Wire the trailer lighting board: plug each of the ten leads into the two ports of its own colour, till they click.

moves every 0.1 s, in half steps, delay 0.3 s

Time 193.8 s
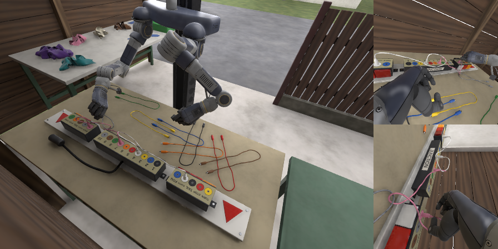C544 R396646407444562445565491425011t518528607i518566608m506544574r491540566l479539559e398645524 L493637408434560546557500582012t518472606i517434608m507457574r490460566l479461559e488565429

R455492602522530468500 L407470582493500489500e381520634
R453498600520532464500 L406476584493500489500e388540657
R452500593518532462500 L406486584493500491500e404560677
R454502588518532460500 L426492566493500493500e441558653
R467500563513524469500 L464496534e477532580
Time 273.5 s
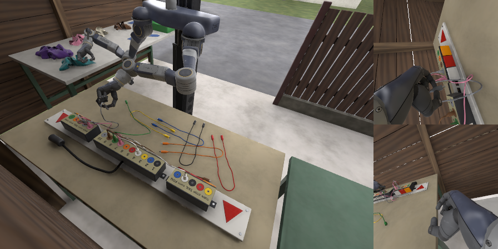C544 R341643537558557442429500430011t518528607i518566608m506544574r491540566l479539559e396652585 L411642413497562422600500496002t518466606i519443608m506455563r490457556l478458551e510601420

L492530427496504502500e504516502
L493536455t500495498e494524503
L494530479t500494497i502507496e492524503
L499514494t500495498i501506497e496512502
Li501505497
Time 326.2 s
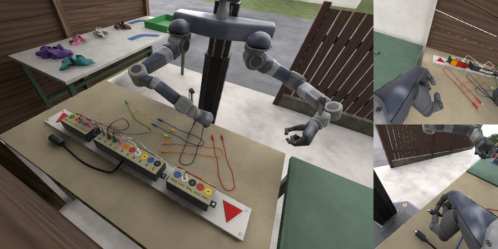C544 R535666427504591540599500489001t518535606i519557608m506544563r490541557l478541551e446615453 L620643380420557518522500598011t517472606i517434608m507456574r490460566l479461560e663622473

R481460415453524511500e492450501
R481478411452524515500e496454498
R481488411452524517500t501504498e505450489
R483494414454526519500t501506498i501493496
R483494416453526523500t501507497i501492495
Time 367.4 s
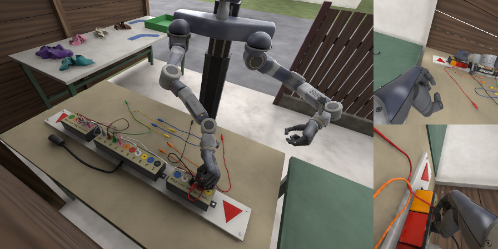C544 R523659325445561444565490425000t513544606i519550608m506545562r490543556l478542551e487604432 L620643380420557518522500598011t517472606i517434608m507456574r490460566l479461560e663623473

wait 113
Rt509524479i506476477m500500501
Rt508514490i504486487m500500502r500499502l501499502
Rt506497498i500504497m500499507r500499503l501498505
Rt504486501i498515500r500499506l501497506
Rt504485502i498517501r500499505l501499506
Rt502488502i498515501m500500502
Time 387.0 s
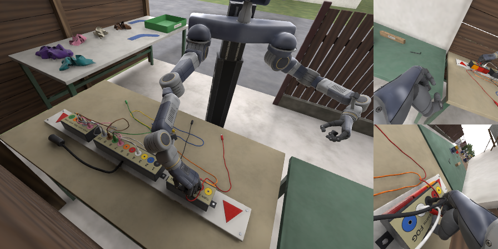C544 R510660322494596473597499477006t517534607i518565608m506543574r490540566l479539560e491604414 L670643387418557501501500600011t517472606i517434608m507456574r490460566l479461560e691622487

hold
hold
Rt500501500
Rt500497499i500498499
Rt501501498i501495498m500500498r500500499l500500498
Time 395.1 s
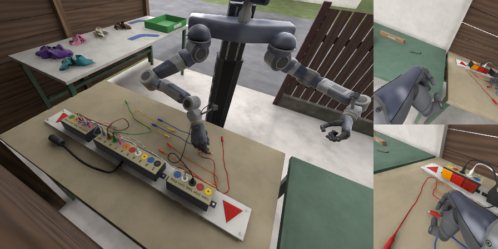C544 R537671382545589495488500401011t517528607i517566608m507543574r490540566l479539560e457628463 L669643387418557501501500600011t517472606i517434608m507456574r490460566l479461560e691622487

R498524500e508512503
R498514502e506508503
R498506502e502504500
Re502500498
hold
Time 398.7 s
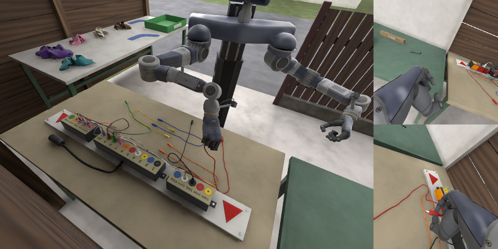C544 R534649367481598496522500403002t517534606i518557608m507545563r490543556l478541551e466593430 L670643387418557501501500600011t517472606i517434608m507456574r490460566l479461560e691622487

R487494454477474546500t501511495i502489494
R485496450475472544500t502512494i503488493
R484496446473472541500e522490486
R484496444474474537500e519492488
R482496446476478534500e513500491
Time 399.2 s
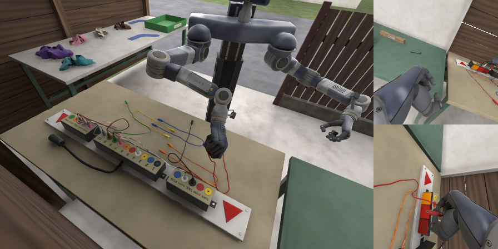C544 R530645353444578471546500411001t517534606i518556608m507545563r490543556l478541551e476584422 L670643387418557501501500600011t517472606i517434608m507456574r490460566l479461560e691622487

R480502440482484522500e509510493
R476508429489492511500t501511495i502490495e511518491
R475518435495496506500t501510495i502491495e515520490
R481530456t501511495i502490494
R488526479t501512494i502488493
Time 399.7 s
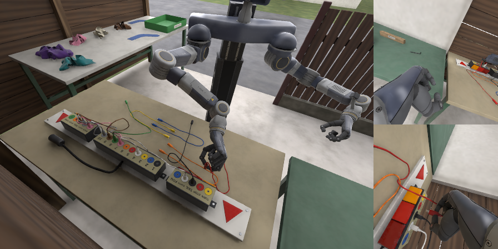C544 R525644336433548444564500423001t518534606i519556608m507545563r490543556l478541551e481583419 L670643387418557501501500600011t517472606i517434608m507456574r490460566l479461560e691622487

R494514495t501511495i502489494
R498502502t501507497i501493496
Rt501506497i499494497
hold
Rt501507497
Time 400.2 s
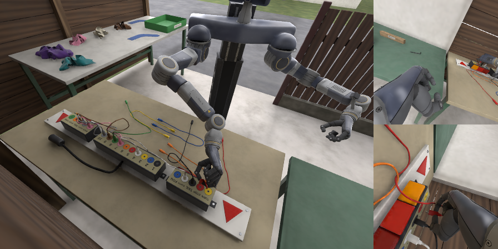C544 R521649325432545442565501424001t517534607i521556608m507545563r490543556l478541551e483588417 L670643387418557501501500600011t517472606i517434608m507456574r490460566l479461560e691622487

hold
R498500502498500498500
R500504502492500497500
R500508502486500497500
R500512502482500496500
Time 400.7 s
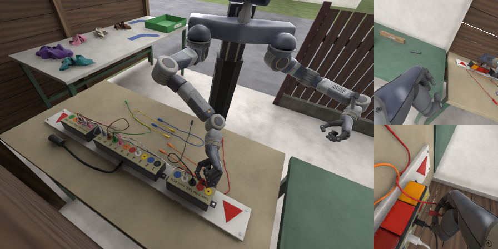C544 R521649325432545442566501424002t517534607i519556609m507545563r490543556l478541551e483588417 L670643387418557501501500600011t517472606i517434608m507456574r490460566l479461560e691622487

R500510502482500498500
R500508502488500499500
R500506502
R498506502
R498506502
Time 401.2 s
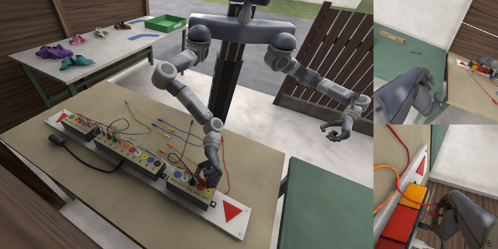C544 R522651325434540437566490425002t517534607i519556609m507545563r490543556l478541551e482595417 L670643387418557501501500600011t517472606i517434608m507456574r490460566l479461560e691622487

R498508502
R498508502502500498500e504500498
R498508502509498489500e494490503
R498508504518498478500t502508496i502492495e487486507
R500508504523496474500t502509496i502491495e481484510
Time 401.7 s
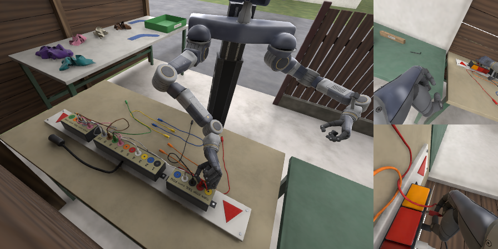C544 R522653325434539436565488425002t517534607i518556609m507545563r490543556l478541551e482597417 L670643387418557501501500600011t517472606i517434608m507456574r490460566l479461560e691622487

R500506504523496474500t503510495i502490494e483480510
R500506504514496483500t503512495i502489494
R500502502t503513494i502488493
R502504504502500498500i499487492
Rt504513493
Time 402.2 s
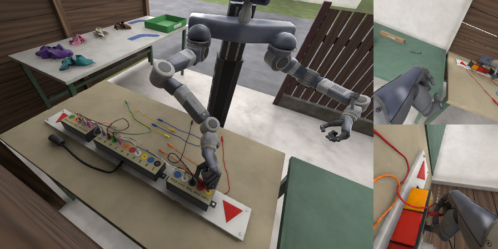C544 R522655325443558442565488425002t516534606i519556609m507545563r490543556l478541551e479593419 L670643387418557501501500600011t517472606i517434608m507456574r490460566l479461560e691622487

hold
hold
R500504504t504516491i502484489
R502506504t505524484i504477481m500500501r500500501l500500501
R502508504t506528480i505474477
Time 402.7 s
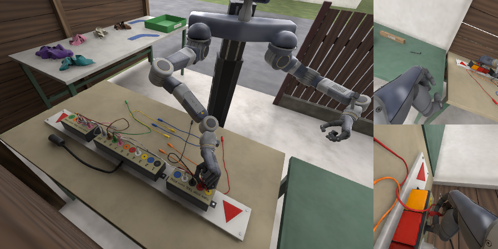C544 R522655325445561443565488425001t515535606i520556609m507545563r490543556l478541551e478592420 L670643387418557501501500600011t517472606i517434608m507456574r490460566l479461560e690621487

R502512504t506528479i506473476
R502516504t507528479l501500500
R502520504m500500499r500500499
R502520504
R502520504
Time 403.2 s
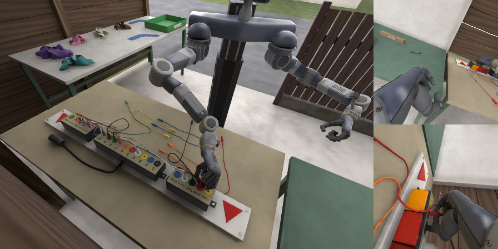C544 R522656325445561443565488425001t515535606i519557609m507545563r490543557l478542552e478593420 L670643387418557501501500600011t517472606i517434608m507456574r490460566l479461560e690621487

hold
R504516504
hold
hold
R504510504
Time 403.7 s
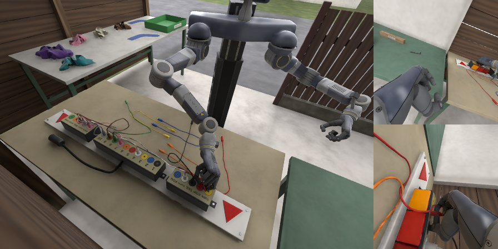C544 R522657325445561443565488425000t514536606i518558610m507545563r490543556l478542551e479595420 L670643387418557501501500600011t517472606i517434608m507456574r490460566l479461560e690621486

R504504502
R502500502
R502498500
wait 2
Rt507525482i506474478m500500501r499500500
Rt505514493i503486488m500499505r500499502l500500502
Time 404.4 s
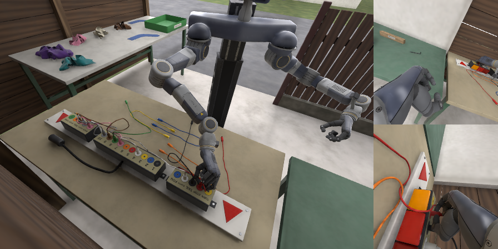C544 R522657325445562443565488425000t515536606i519557610m507545563r490543556l478542551e478594420 L669643387418557501501500600011t517472606i517434608m507456574r490460566l479461560e690621487

Rt503499500i500502497m500499509r500498507l500499503
Rt503493501i499508498m499501507r500498508l501498507
Rt503491501i499509499m500500503r500499506
Rt502492501m500500502r500499503l500499504
Rt500498500m500500502r500500502
Rm500499503
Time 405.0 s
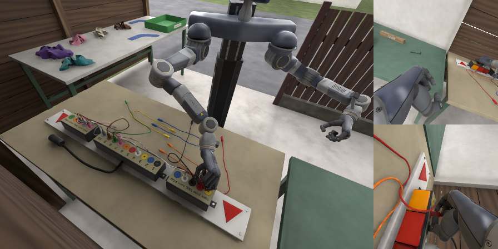C544 R523657325445561443565488425007t517532606i518562607m506545571r490540564l479540557e478594420 L670643387418557501501500600011t517472606i517434608m507456574r490460566l479461560e690621487

Re495516506
R500498502t500501500e489540513
Ri500500501e488562519
Ri500499501e489570523
Re495572526
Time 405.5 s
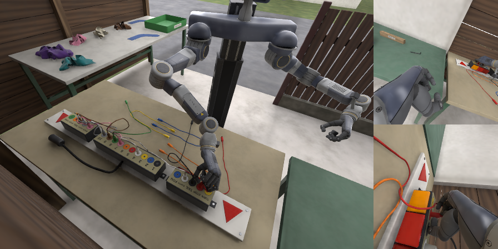C544 R523657325446561443565488425013t518527607i518566607m506543574r490540566l478539559e478595420 L670643387418557501501500600011t517472606i517434608m507456574r490460566l479461560e690621487

Re501574526
Re509572525
R498498502498500500500e516568524
Re521566524
Re525564525
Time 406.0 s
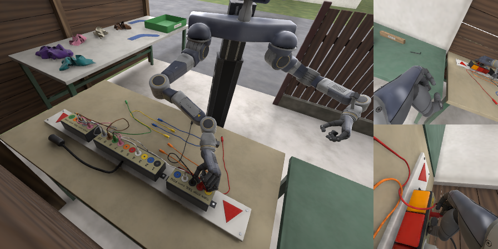C544 R523657325446562443565488425011t518528607i518565608m506543574r490540566l478539559e476613426 L670643387418557501501500600011t517472606i517434608m507456574r490460566l479461560e690621487

R508488515e520544516
R523468531i500500499e507516507
R531440544500498498500
R533420552502498496500
R533428564511492491500
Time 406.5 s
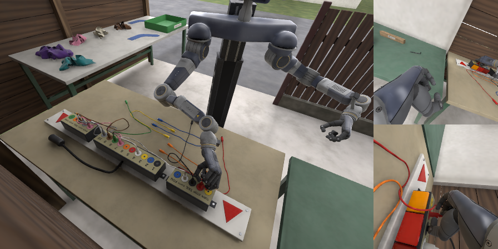C544 R524655327446561443565488425011t518528607i518565608m506543574r490540566l478539559e481630432 L670643387418557501501500600011t517472606i517434608m507456574r490460566l479461560e690621487

R532450576522482482500
R529476586531474475500e464482518
R527496587537472472500e463488524
R525510585541470470500e471494525
R524518579545468473500
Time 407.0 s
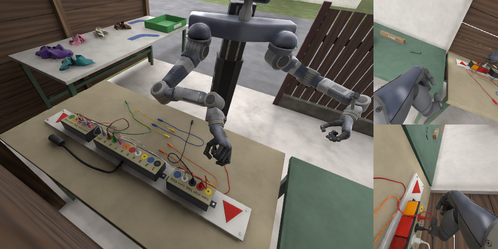C544 R534639344458572445571489431011t518528607i518565607m506543574r490540566l478539559e477627433 L670643387418557501501500600011t517472606i517434608m507456574r490460566l479461560e690621487

R524520575547468475500
R522520571547468477500
R523520569549468479500
R523520569550468481500
R526522571550468485500
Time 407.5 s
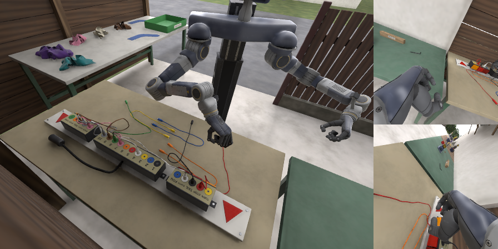C544 R542644366490595472587494450011t518528607i518565607m506543574r490540566l478539559e470625439 L670643387418557501501500600011t517472606i517434608m507456574r490460566l479461560e690621487

R528526573550468487500
R530534576549468491500e524506481
R530542576549470493500e526510483
R525554567541474496500
R520566555532480499500
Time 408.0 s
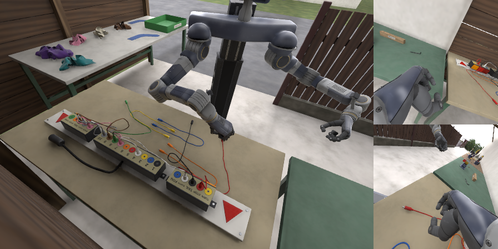C544 R550651387506598517597498477011t518528607i518565607m506543574r490540566l478539559e474627437 L670643387418557501501500600011t517472606i517434608m507456574r490460566l479461560e690621487

R512566534520488500500
R504562517
R499540506
R500516502
R498502500
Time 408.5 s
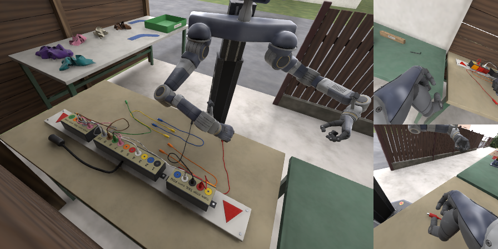C544 R556666402502589546600500495011t518528607i518565607m506543574r490540566l478539559e481633436 L670643387418557501501500600011t517472606i517434608m507456574r490460566l479461560e690621487

hold
hold
R504508502
R514522502500502500500
R516530502500504500500e508506501
R512532501
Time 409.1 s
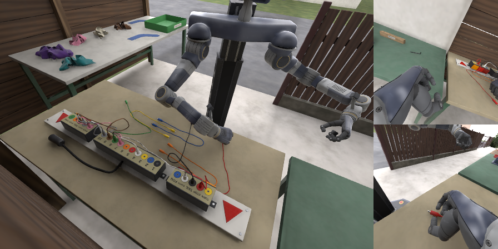C544 R556670402502589546600500495011t518528607i518565607m506543574r490540566l478539559e482635437 L670643387418557501501500600011t517472606i517434608m507456574r490460566l479461560e690621487

R504528502
R502522502
R500512502
R498504502
Rt499500500
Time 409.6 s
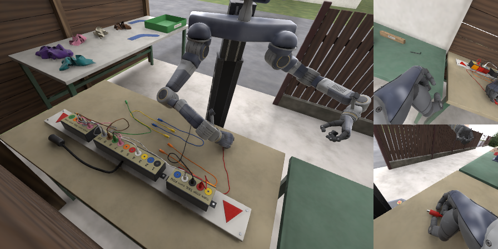C544 R559678402503589546600500493011t518528607i518565607m506543574r490540566l478539559e484637438 L670643387418557501501500600011t517472606i517434608m507456574r490460566l479461560e690621487

hold
Rt499502500i500499500
Rt499505500i500496500
hold
Ri500496501
Ri500496501
Ri500496501
Rt500502500i501495500
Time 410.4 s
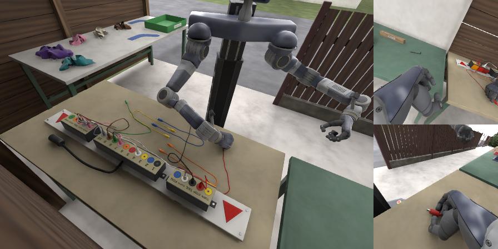C544 R559679402503589545600500493006t518532606i518563607m507543574r490540566l478539559e484638438 L670643387418557501501500600011t517472606i517434608m507456574r490460566l479461560e690621487

Rt500503500i501495500
Rt500502499i500498499
Rt500506497i501494496m500500497r500500497l501500498
Rt501510495i502490494
Rt501510495m500500497r500500497l501501497
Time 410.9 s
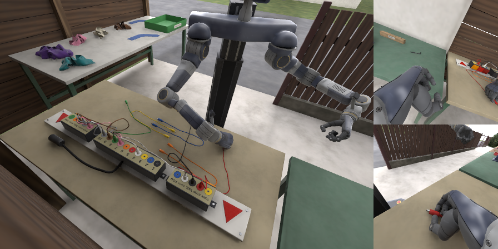C544 R559679402503589545600500493002t518534606i519558608m507543574r490540566l478539559e484638438 L670643387418557501501500600011t517472606i517434608m507456574r490460566l479461560e690621487

Rt501511495i502490495m500500497r500500497
Rm500500497r500500497l500500498
Rm500500497r500500497l500500498
Ri500489494m500500497r500500497l500500498
hold
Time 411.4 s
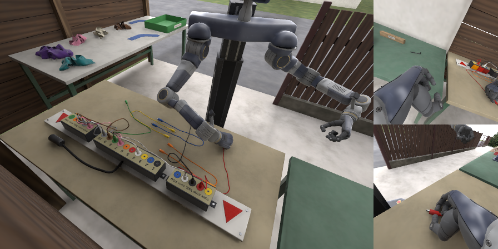C544 R559679402503589545600500493000t518535605i520557607m507543570r490540562l479540556e484638438 L670643387418557501501500600011t517472606i517434608m507456574r490460566l479461560e690621487

R498482502m500500497r500501497l500501498
R498454502
R494420501492502499500t501508496i501492496m500501498l500501498e479474490
R488398503482502500500t501505498i501495498m500501498r500501499
R464396498472502503500t501504498l500501499
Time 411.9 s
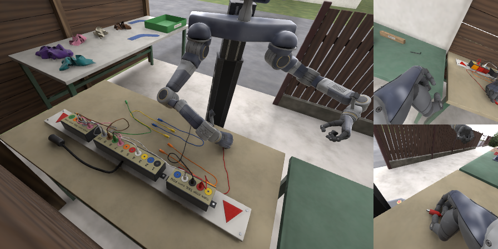C544 R559678402503589545600500493000t518535606i519557607m507543566r490540558l479540553e484638438 L670643387418557501501500600011t517472606i517434608m507456574r490460566l479461560e690621487

R437406491463502504500t501506497i501494497m500501499r499502499
R411432484457502503500t501507497i501493496e442474538
R393462480455502503500t501509496i502492495e441488560
R388482478451502505500i502491495e449504577
R390492478449502505500t501511494i502490494e462518588
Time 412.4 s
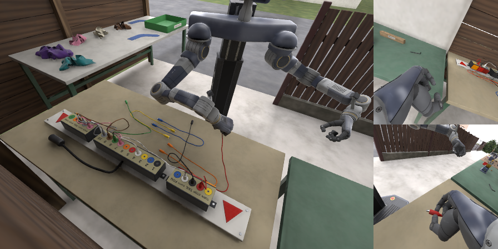C544 R551654400502596526600500491001t518535606i518557608m507544563r490542556l478542551e474630439 L670643387418557501501500600011t517472606i517434608m507456574r490460566l479461560e690621487

R392496478449502507500e476526594
R392498480447502506500i502489494e490532595
R392498478447504506500e502538595
R392498478447504508500t501510496i501490495e517540588
R392498478447502508500t502511495i500489494e528540579
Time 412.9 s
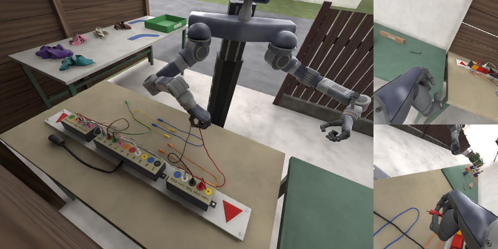C544 R522648392498598480599500489001t518535606i519557607m507545563r490543556l478542551e462632460 L669643387418557501501500600011t517472606i517434608m507456574r490460566l479461560e690621487

R390500476449502509500i500489494e535540566
R386502476451502509500t502512494e537534548
R384502473453502507500e531526532
R384500471457502507500t502511495i500491495e519516512
R385500467463502508500t502508496i500492496e503504494
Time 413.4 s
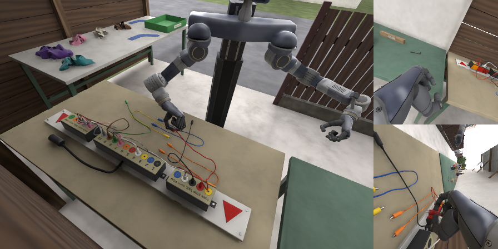C544 R492647384492576436599500486001t518535606i522556608m507545563r490543556l478542551e467643483 L669643387418557501501500600011t517472606i517434608m507456574r490460566l479461560e690621487

R393504462473502505500t502507497i501494497e484488478
R402508457484502502500t502505498i501495498e470474465
R426510456t501506497i501494497
R454512459498500502500i501495497
R479508474i501494497
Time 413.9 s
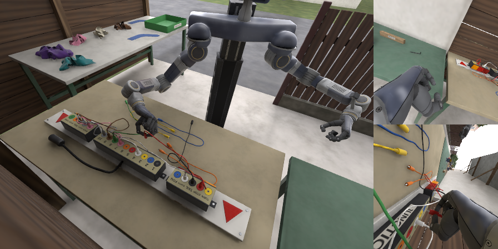C544 R461647374487548413599499484001t518535606i518557608m507545563r490543556l478542551e470645485 L669643387418557501501500600011t517472606i517434608m507456574r490460566l479461560e690621486

R493502491t500506498
hold
hold
hold
hold
